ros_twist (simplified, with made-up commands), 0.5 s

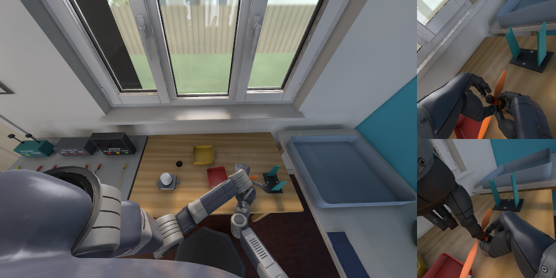R 434 -75 41, 72 45 -53, 53 -85 0, 4, tips 15 33 124, 16 59 125, 7 45 63, -10 43 56, -22 42 51. L 441 -68 87, -1 -1 -100, -99 13 1, 28, tips 15 -25 124, 24 -68 125, 6 -68 125, -10 -40 66, -21 -39 60. Base. Camera 105 20 786, 61 17 -78, 27 -96 0

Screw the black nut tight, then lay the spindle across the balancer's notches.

right_twist: {linear: {x: 0.000, y: -0.001, z: 0.000}, angular: {x: 0.00, y: 0.00, z: 0.00}}
right_gripper: {position: 0.000}
right_thumb: {thumb_x: 0.000, thumb_y: 0.000, thumb_z: 0.000}
right_index: {index_x: 0.000, index_y: 0.000, index_z: 0.000}
right_middle: {middle_x: 0.000, middle_y: 0.000, middle_z: 0.000}
right_ring: {ring_x: 0.000, ring_y: 0.000, ring_z: 0.000}
right_little: {little_x: 0.000, little_y: 0.000, little_z: 0.000}
left_twist: {linear: {x: 0.000, y: -0.001, z: -0.002}, angular: {x: 0.00, y: -0.01, z: 2.11}}
left_gripper: {position: 0.028}
left_thumb: {thumb_x: 0.000, thumb_y: 0.000, thumb_z: 0.000}
left_index: {index_x: 0.000, index_y: 0.000, index_z: 0.000}
left_middle: {middle_x: 0.000, middle_y: 0.000, middle_z: 0.000}
left_ring: {ring_x: 0.000, ring_y: 0.000, ring_z: 0.000}
left_little: {little_x: 0.000, little_y: 0.000, little_z: 0.000}
cmd_vel: {linear: {x: 0.000, y: 0.000}, angular: {z: 0.000}}
